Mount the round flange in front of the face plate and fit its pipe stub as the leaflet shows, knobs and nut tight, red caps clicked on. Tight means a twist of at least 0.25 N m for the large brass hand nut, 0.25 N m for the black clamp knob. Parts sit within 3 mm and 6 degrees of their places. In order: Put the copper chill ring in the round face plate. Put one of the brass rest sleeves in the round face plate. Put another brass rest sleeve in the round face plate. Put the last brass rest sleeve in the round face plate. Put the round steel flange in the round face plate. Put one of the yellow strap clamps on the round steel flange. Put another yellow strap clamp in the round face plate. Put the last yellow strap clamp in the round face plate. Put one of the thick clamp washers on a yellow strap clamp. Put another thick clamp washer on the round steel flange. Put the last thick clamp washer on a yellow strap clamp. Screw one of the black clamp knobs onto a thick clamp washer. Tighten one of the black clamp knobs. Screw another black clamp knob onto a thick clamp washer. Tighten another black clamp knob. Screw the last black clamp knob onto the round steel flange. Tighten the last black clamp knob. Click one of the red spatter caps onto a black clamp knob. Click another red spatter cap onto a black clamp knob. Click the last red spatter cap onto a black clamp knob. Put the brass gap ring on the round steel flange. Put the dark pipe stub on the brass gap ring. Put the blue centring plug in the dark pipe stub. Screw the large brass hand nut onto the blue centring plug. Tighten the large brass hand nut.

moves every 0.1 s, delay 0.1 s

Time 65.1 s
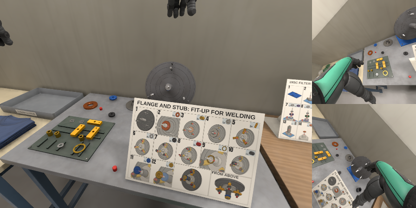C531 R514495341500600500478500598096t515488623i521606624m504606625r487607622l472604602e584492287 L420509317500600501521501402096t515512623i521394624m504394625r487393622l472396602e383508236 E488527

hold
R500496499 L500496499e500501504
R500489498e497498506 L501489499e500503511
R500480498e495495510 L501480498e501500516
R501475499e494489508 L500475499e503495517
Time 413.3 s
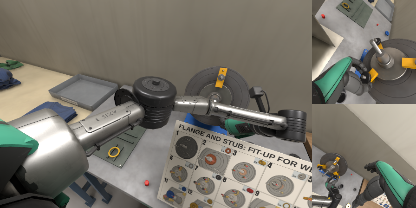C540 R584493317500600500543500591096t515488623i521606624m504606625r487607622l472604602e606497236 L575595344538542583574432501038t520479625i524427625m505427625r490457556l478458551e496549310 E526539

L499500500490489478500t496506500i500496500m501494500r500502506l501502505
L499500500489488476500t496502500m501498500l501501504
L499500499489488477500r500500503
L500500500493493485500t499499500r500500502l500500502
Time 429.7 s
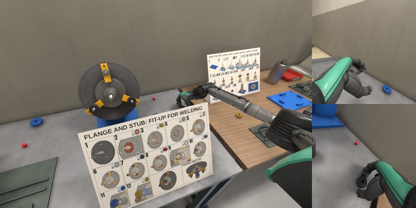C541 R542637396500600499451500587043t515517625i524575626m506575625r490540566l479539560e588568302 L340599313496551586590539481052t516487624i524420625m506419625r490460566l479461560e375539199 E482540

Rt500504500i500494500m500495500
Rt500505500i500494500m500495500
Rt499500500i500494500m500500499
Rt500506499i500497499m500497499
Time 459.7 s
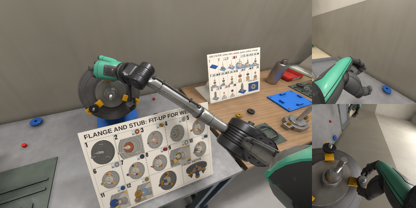C541 R451566370470543585404486474038t517521624i525573625m507575625r490543556l478542550e561575308 L340599313496551586590539481052t516487624i524420625m506419625r490460566l479461560e375539199 E482540

R501499501516477453500t498492500i499506500r500499502l501497503
R501499500516476451500t499495500r500498506l500499504
R500499499515476451500r500499504l500499503
R500499499515476452500r500497504l501500506
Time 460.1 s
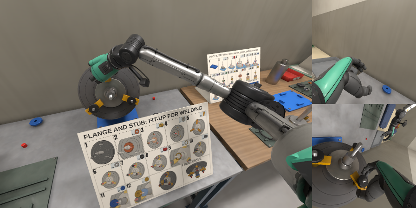C541 R452566370470542586433554450049t515515624i524579625m507579625r490541561l478540554e556552319 L340599313496551586590539481052t516487624i524420625m506419625r490460566l479461560e375539199 E482540

R500499500515477452500r500498503
R500498500516477452500r500499503
R499498500516477452500
R499498500516477452500r500501502
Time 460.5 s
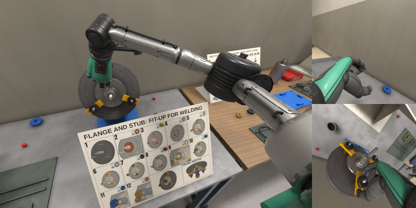C541 R452565370470543585503589455049t515515624i524579625m507579625r490539564l479539559e540536320 L340599313496551586590539481052t516487624i524420625m506419625r490460566l479461560e375539199 E482540

R499498500517477453500
R499499499517477453500
R499499499517477452500
R499499500517477452500r500500501
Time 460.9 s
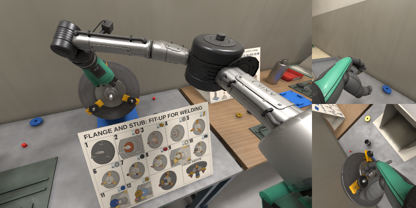C541 R452565370470544585571570489049t515515624i524579625m507579625r490540565l479539559e527528316 L340599313496551586590539481052t516487624i524420625m506419625r490460566l479461560e376539199 E482540

R498500500517477453500
R498501499517477454500e486500494
R498501498516479458500
R497501497514481462500e490477490
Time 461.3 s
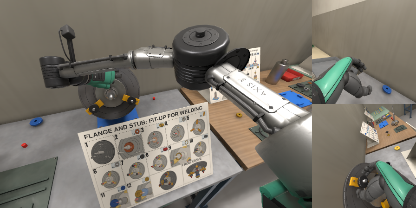C541 R451565370471543585596510528049t515515624i524579625m507579625r490540566l479539559e521526313 L340599314496551586590539481052t516487624i524420625m506419625r490460566l479461560e376539199 E482540

R498501499511485470500e483460482
R501499500506493484500
R502499500
R501502500499500499500
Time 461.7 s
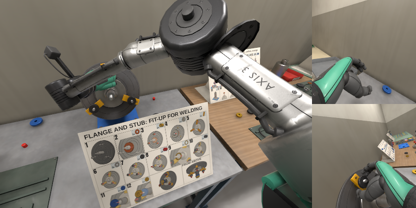C541 R451565370471542586590481540049t515515624i524579625m507579625r490540566l479539559e517516309 L340599314496551586590539481052t516487624i524420625m506419625r490460566l479461560e376539199 E482540

hold
Re499497498
hold
hold
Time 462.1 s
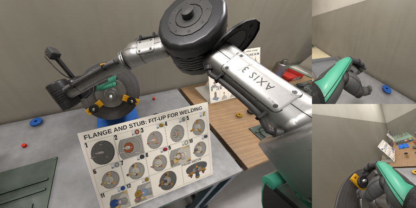C541 R451565370471543585590481540049t515515624i524579625m507579625r490540566l479539559e516515308 L340599314496551586590539481052t516487624i524420625m506419625r490460566l479461560e375539199 E482540

R500499499
Rt500504501i500496501m500495500
R501499500500501501500t500510501i500490501m500490500
R500499500499502504500t500508500i500491500e503505503
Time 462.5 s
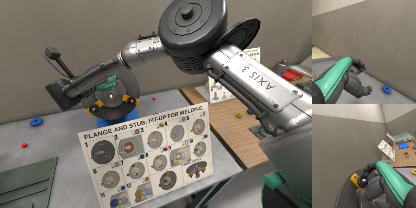C541 R451565370471543586590481540040t515519625i524574626m507574626r490540566l479539559e516515308 L340599314496551586590539481052t516487624i524420625m506419625r490460566l479461560e375539199 E482540

R500500500497504510500t500506499i500497499m500497499r500500499e505512507
R499500500493509519500t501512497i499496498m499494497r500500497l500500498e509520510
R500500500488516532500t502520494i499492497m499489496e509524511
R501500501485521542500t502521494i499490498m499487496r500500497l500500497
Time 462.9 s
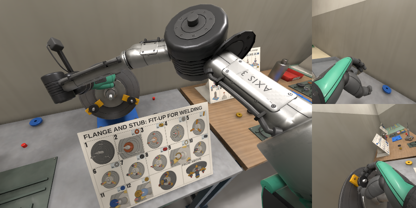C541 R451565370471544585596510527032t516525624i523571625m506573625r490540564l479539558e519522311 L340599313496551586590539481052t516487624i524420625m506419625r490460566l479461560e375539199 E482540

R502500500484523547500t502522493i499487497m499485495r500500497
R502500500484523548500r500500497l501501498
R501501500483523547500r500500497l501501498
R501501500483523547500t501522493r500500497l500501498
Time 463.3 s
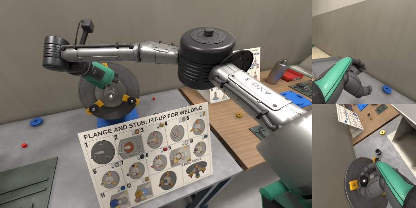C541 R452565371471543585569571487031t516525624i524570625m506572625r490540560l479540555e526528315 L340599313496551586590539481052t516487624i524420625m506419625r490460566l479461560e375539199 E482540

R501501500483523547500
R500501499484523547500t500522493m500486496r500501498l500500498
R500500499484523547500
R500500500484523548500t500523493i498489497m500487496l500501498
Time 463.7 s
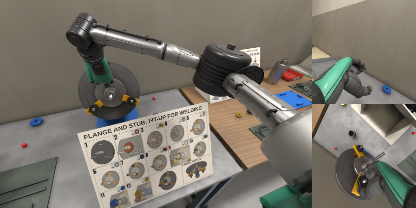C541 R452566370471544585500589454031t516525624i524570625m506572625r490540558l479541552e540538319 L340599313496551586590539481052t516487624i524420625m506419625r490460566l479461560e375539199 E482540

R500500500484523548500t500520494i498490498m500488496r499501499
R499500500484523547500t500523493i498489497m499486495
R499500500484523547500t500521494i499490498m499487496r500501499
R499500500485523548500t499516496i499492498m499489497r500501499
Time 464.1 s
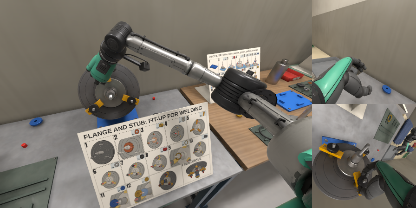C541 R452566370471544585431552449031t516525624i524570625m506572625r490541557l478542551e555554318 L340599313496551586590539481052t516487624i524420625m506419625r490460566l479461560e375539199 E482540

R499499500485523548500
R499499500484523547500t500518495i499491498r500502499
R498499500484523547500
R499499500487520541500t499517496i498492499
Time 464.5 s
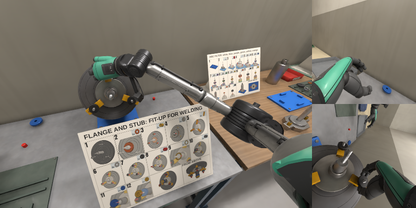C541 R451567370471545585405493471031t516525624i524570625m506572625r490543556l478542551e562569312 L340599313496551586590539481052t516487624i524420625m506419625r490460566l479461560e375539199 E482540

R500499500494511523500
R500499501499504507500t498517496m500490497
Ri499492498
Rt499520494i499491497m500489496
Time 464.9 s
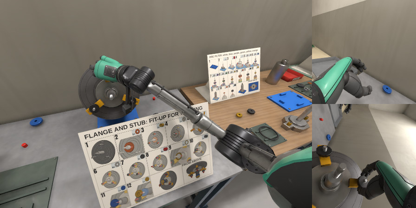C541 R451567370470544585408463487032t516524624i523569625m507572625r490544556l478542551e559584302 L340599314496551586590539481052t516487624i524420625m506419625r490460566l479461560e376539199 E482540

Rt499512497i499495499m499493498
R501499501501500499500t500502500i500499500m500499500
R501499501502498496500t500499500i500501500m500501500
R500499501504495490500t499498500i500501500m500501500
R500500501506491481500t499498500i499502500m500502500e509471521
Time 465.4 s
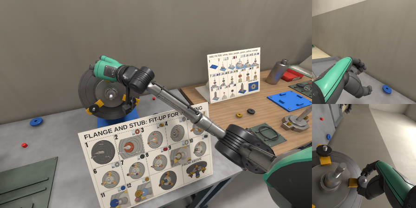C541 R451566370470543585407466484035t517522624i524571625m507573626r490544556l478542551e560581304 L340599314496551586590539481052t516487624i524420625m506419625r490460566l479461560e376539199 E482540

R500500500511484467500t499498500i499502500m500503500
R501500500515479456500t499493500i500508500m500507500r500498502l500499502e503442533
R502500501516477452500t499493500i500506500m500504500r500499504l501498503
R501501500515476451500t499496500i500504500r500498507l501498505
